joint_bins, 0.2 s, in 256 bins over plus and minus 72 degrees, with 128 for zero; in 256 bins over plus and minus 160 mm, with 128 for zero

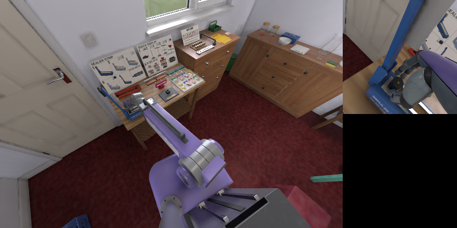R joints -15 81 38 19 -44 -20, 634 218 87, -1 11 -99, 89 46 4, 34, tips 15 23 122, 24 72 123, 6 72 122, -8 29 72, -17 31 64. Torso joints 664. Base. Camera 19 142 831, 49 -23 -84, -43 -90 0

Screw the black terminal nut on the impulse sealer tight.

133 129 147 147 112 91 64 128 130 128 128 125 128 128 126 128 128 129 130 128 129 130 128 128 128 128
